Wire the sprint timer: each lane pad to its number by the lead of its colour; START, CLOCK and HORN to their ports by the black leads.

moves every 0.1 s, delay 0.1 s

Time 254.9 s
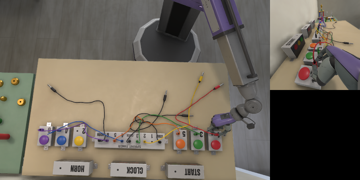C577 R600759252499573432402512514000t518536605i519559605m507532569r492528563l483531555e619714307

hold
R500501501500500502500
R500502501500500503500
R501503501
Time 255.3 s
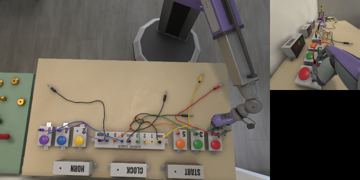C577 R600759252498573432402511514000t518536605i519559605m507532570r492528563l483531556e620715307

R500503501500500501500
R499504501
R499504501
R499504501
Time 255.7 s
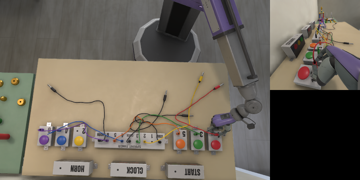C577 R601761252497573432401508514000t518536605i519559605m507532570r492528564l483531556e621717307

R499503501
R499502501
hold
hold
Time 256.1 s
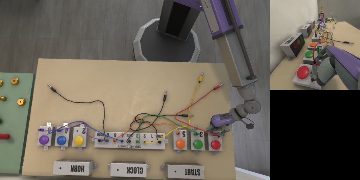C577 R601762252497573432401508514000t518536605i519559605m507532570r492528564l483531556e621718307

hold
R500501500
R500504500
R500506500
R499507500
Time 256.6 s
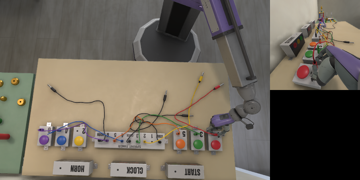C577 R601763252496573432401508514000t518536604i519559605m507532570r492528564l483531556e621719307

R499510500t501517486i504484489
R499510499t501519484i504481487
R499510500t502522481i505479484
R499511500t501524479i505478483
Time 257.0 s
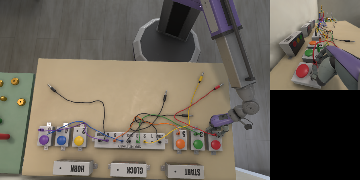C577 R601766252496573432401508514000t519536604i519558604m507532570r492528564l483531556e621721307

R499513500t502526476i506476481
R500512499t502527474i506475479
R500510499
R500509499
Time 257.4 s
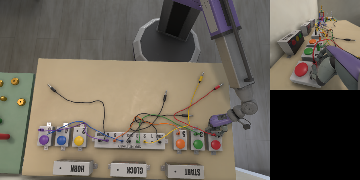C577 R601769252496573432401508514000t520536604i519558603m507532570r492528564l483531556e621724307

Rt502527477i506475477
hold
hold
hold
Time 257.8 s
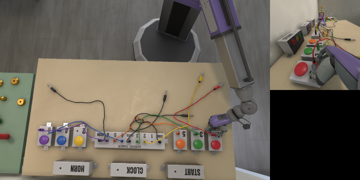C577 R601769252496573432401508514000t521536604i520558602m507532570r492528564l483531556e621725307

hold
R499503500t500515490i503486491l500500501
R499500501t499500500i500500501r500500501l500500501
R499499501t500499500i500501500r501500500l501500500
Rr500500499l501500500
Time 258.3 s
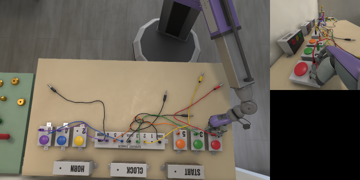C577 R601769252497573432401508514000t521536604i519559602m507532570r492528564l482530556e621724307

Rt500499499i500500499r500500499
R499499501t500499499i500501500
R500497504t499495500i499504501m500500501r500500501l500500501
R500495509t497493499i499507502m500501508r499500503l500500505
R500491516t497495500i499505502m500502509r499501509l500501510
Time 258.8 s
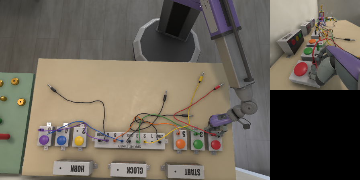C577 R601769253497573432401508514000t521533604i519562603m507532570r492528564l483530556e621724307

R500487520t498499500m499503510r499501507l500501507
R501483521t499501500m499503509r500501504
R501482518m499502507r500501503l500500505
R500488512r500501503l500500505
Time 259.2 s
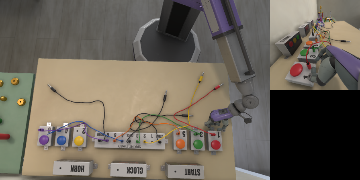C577 R601764259497573432401509514007t518529604i518567605m506535582r491529572l482531564e620720314

Rm500501502r500501503
Rr500501503
Rm500501501l500501502
Rl500501502
Rm500500501
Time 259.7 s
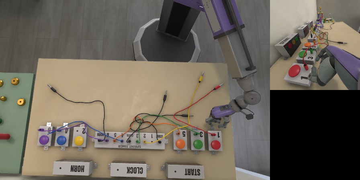C577 R601761262497573432401508514008t518529604i518567605m506536586r492531578l482532569e620717317

hold
Rl500501501
hold
R499494501500499500500
R499485501501497500500
R499474501503495500500
R500464502504492499500
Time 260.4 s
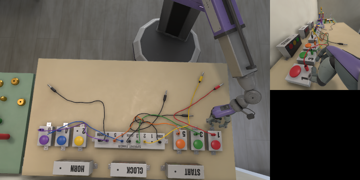C577 R601758262498574433401508512007t518529604i518567605m506536587r492531578l482532570e620715317

R502455504505489499500
R504446508507485499500
R508444513509481498500
R513450518511477498500
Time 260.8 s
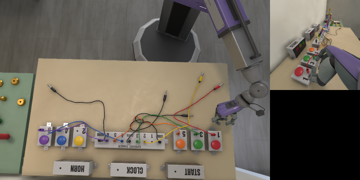C577 R603740265510580440401509496007t518529604i518567605m506536587r492531578l482532570e616698321

R518463523512474498500
R521480526513473498500
R522492527513473497500
R521497525513473497500
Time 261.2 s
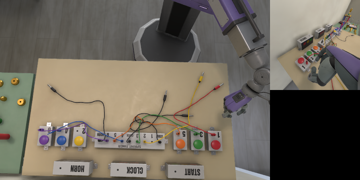C577 R611727274529588462408515464007t518529604i518567605m506536587r492531578l482532570e611681329

R518499522512474498500
R514499517512476498500
R510500512510480498500
R505500506508485498500
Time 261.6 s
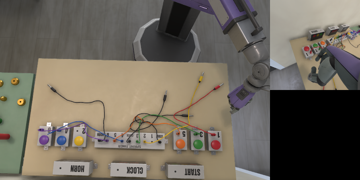C577 R618727283540591489425526439007t518529604i518567605m506536587r492531578l482532570e608676333

R502500503505491499500
hold
hold
R499499501
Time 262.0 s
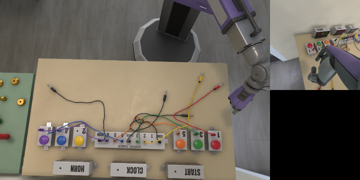C577 R620727285542591498432530433007t518529604i518567605m506536587r492531578l482532570e606675331

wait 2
B502495500
B505487500
B510476500
B513467500
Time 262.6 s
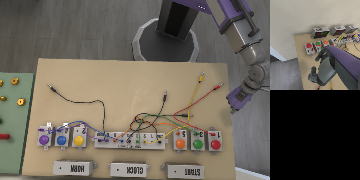C577 R616727285542591498432530433007t518529604i518567605m506536587r492531578l482532570e603675331

B517458500
B520451500
B522445500
B524440500
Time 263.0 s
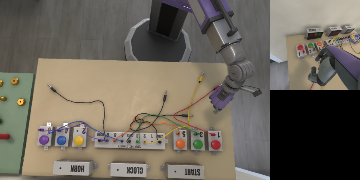C577 R596727285542591498432530433007t518529604i518567605m506536587r492531578l482532570e585674331

B525437500
B526436500
R500499501500499500500 B526435500
R499499501 B526436500
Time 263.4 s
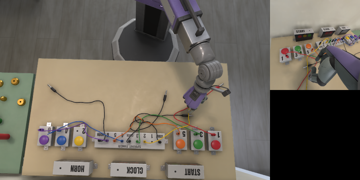C577 R568727285542591498432530433007t518529604i518567605m506536587r492531578l482532570e557675331

B525439501
B522445501
B520451500
B517458500
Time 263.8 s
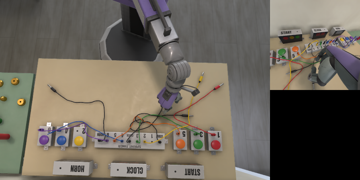C577 R541727285542591499433530432007t518529604i518567605m506536587r492531578l482532570e530675331

B513466500
B509475500
B506486500
hold
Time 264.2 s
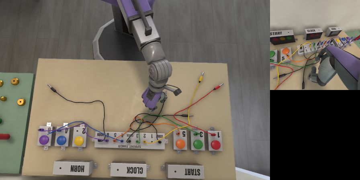C577 R527727285542591499433530432007t518529604i518567605m506536587r492531578l482532570e514675331

hold
hold
hold
hold
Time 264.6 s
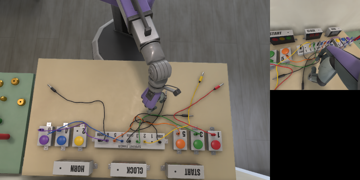C577 R527727285542591499433530432007t518529604i518567605m506536587r492531578l482532570e513675331

R503499502497499502500t499497500i499503500
R509499504494497505500t499494501i499506501
R520499509493494506500
R530499513493491506500
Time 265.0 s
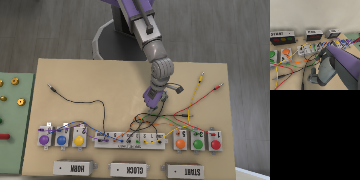C577 R529727286538592495434524429014t517525604i517571605m506536587r492531578l482532570e515675333

R543499517494488505500
R552499520495485504500
R560499523496483502500
R565499525497482501500
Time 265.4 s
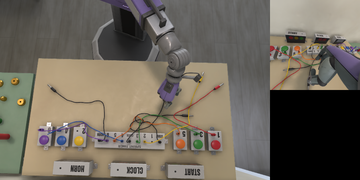C577 R546727292533594494446514417016t517523605i517573606m506536587r492531578l482532570e527677341

R568498525499480500500
R568498525500479499500
R567499524500478498500
R567500524501477497500
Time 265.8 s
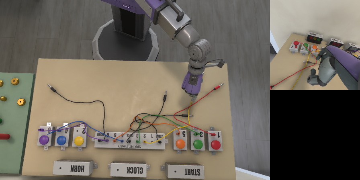C577 R573727303532595501470511405016t517523605i517573606m506536587r492531578l482532570e544677348

R567504524501475496500
R564511523501474495500
R558526521500473494500
R551540518499472493500
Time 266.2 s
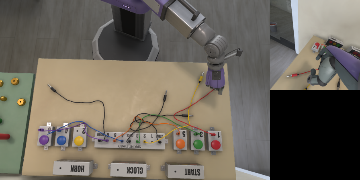C577 R600731313534593513504513401016t517523605i517573606m506536587r492531578l482532570e558679351

R538553513498473491500
R526561509497476490500
R512561504496481491500
R504557501496485492500
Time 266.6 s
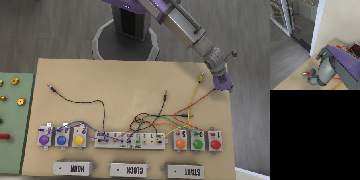C577 R614752318537590523539507408016t517523605i517573606m506536587r492531578l482532570e564698349

R499548499497489494500
R498541499498493496500
R498532499
R499524500
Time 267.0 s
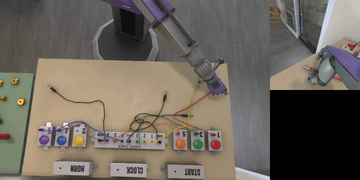C577 R615771318540588525552501414016t517523605i517573606m506536587r492531578l482532570e561718345

R499512500500500499500
hold
hold
hold
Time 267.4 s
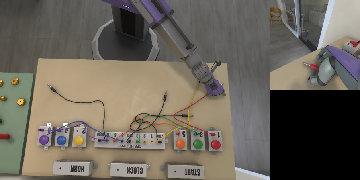C577 R615776318540588525552500415016t517523605i517573606m506536587r492531578l482532570e561724345

R499499500
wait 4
R498505500t500504499i500496499
R498511499t500505499i500495499
R498513499i501495499
R498511500t501503500i501495500
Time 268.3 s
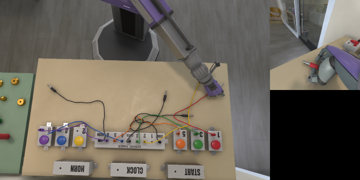C577 R615779318540588525552500415011t517527604i517569605m506536587r492531578l482532570e561726345

R498507501i501496500
R499503500t500502500i500496500
R500501500t500502500i500495499
Rt500503500
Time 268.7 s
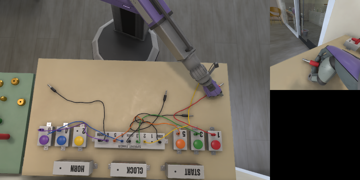C577 R615781318540588525552500415005t518530604i518564605m506536587r492531578l482532570e561729344

Rt500503500i501496499
Rt500503500i501496499
Rt499503500i500496499
Rt499501500i499500500
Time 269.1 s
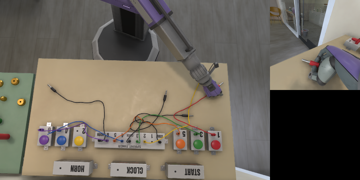C577 R615781318540588525552500415000t518533604i519559604m506536587r492531578l482532570e561729344

R499499500499500500500t500511494i502489493m500499498r500500497l501500498
R499497500t502523486i505479484m500498496r500499496l501499496
R499492500t503526483i506477481m500498496r500499496l502499496
R499487500500500500500t502522486i504482486m500498496r500499496l502499496
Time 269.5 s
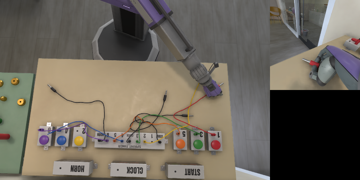C577 R615781318540588524552500415000t518534604i519556602m506535584r492531576l482532567e561729345

R497483499t502518489i503487491m500498496r500499496l502500496
R495480497t502514491i502490494m500499496r500499496l501499496
R494483497m501499496r500499496l501499496
R497490498m501499496r500499496l500499496
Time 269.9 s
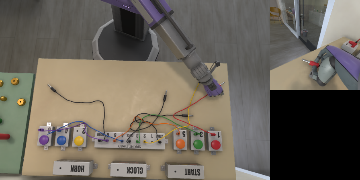C577 R613774317540588524552500415000t517535606i519557603m506533579r492529572l484531562e560724344

Ri502488492m500499496r500499496
Rm500499496r500499496l500500498
R499499501m500500496r500500496l500501498
hold
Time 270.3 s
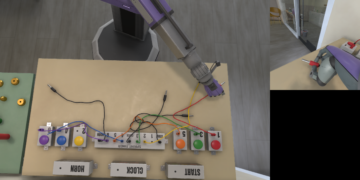C577 R613773317540588524552500415000t517535605i520557603m507532574r492528567l483530558e559722344

R499497500
R499489500499501503500m500501498r500500497
R499479499498501507500
R497467498497502511500
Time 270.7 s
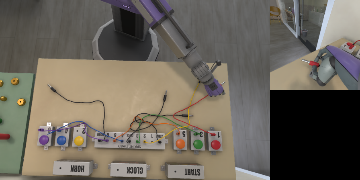C577 R613771317538590523551500414000t517535605i521557603m507532571r492528565l483531557e559720344

R493458494495504515500t503514489i502487491m500500499
R485451487493505518500
R477448480491506521500t503517487i503484489
R468452473489507522500t502520484i504482486
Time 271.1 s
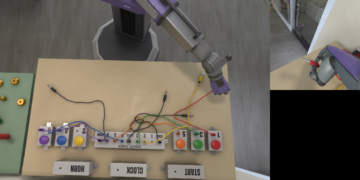C577 R608755313519597515546504411000t519535605i519557603m507533570r492528564l483531556e564703346

R461457468488508522500t502523482i505480484
R456466464488507520500t503525480i506478481
R454474461488507519500t503527477i506477478
R451482460488506518500
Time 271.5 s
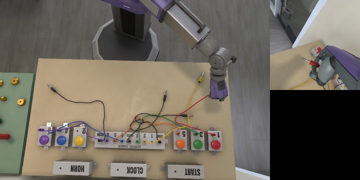C577 R592739299493600499536501407000t519535605i519557602m507533570r492528564l483531556e565687343

R449487458488506518500
R448493457489505517500i506477479
R448498457489504516500
R447501457489504516500
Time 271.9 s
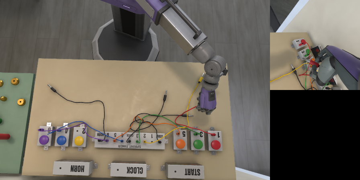C577 R572734282470594485529494405000t519536606i519557602m507533570r492528564l483531556e560685335

R448501458490504515500
R448502457491503515500
R448503457491503516500
R448505457492503517500
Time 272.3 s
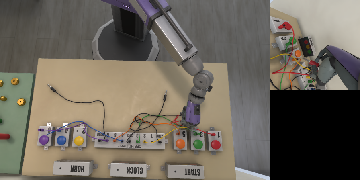C577 R551735264451584475526487404000t519536606i519557602m507533570r492528564l483531556e552690325

R448507457492503517500
R449513458494503518500
R453519460495503520500
R461527467498504521500
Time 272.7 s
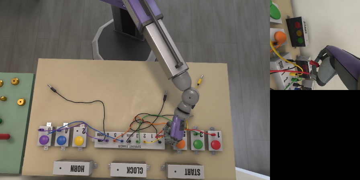C577 R531737247432567471525484405000t519536606i519557602m507533570r492528564l483531556e544699311

R470533474500504521500
R483535485503504519500
R493533493504503516500
R498527499503502510500t502524478i505479481
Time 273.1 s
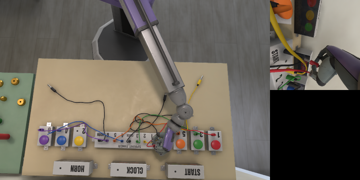C577 R520749238415547475523492403000t519536606i519557602m507533570r492528564l483531556e542716299

R499520500501501505500t501521482i504481485m500500499r500500498l500500499
R499510501t502520485i504483488m500499498r500500497l500500498
Rt501516489i502486492
R499500501m500500499l501500500
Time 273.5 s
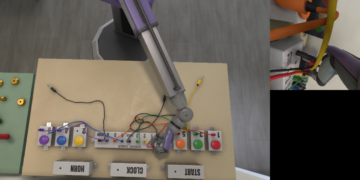C577 R520756238412541477523495403000t518536606i519557603m507532569r492528563l483531555e545726297

Ri503486491m500500501r499500500l501500502
hold
hold
hold
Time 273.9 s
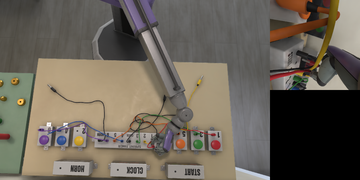C577 R520756238412541477523495403000t517535606i519557603m507532569r492528564l483531555e545726297

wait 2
R499499504
R499499508
R500499511
R500499511
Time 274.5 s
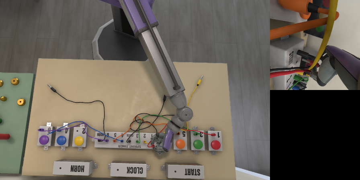C577 R520756239412541477523495403000t517535606i519557603m507532569r492528564l483531556e545726298

R500500510
R499500508
hold
hold
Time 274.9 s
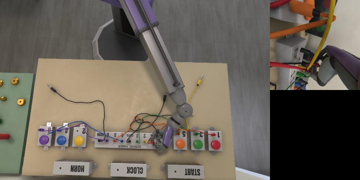C577 R520757242412541477523495403000t517535606i519557603m507532569r492528564l483531556e545726302

hold
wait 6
R500501501
R500502500
R499503500
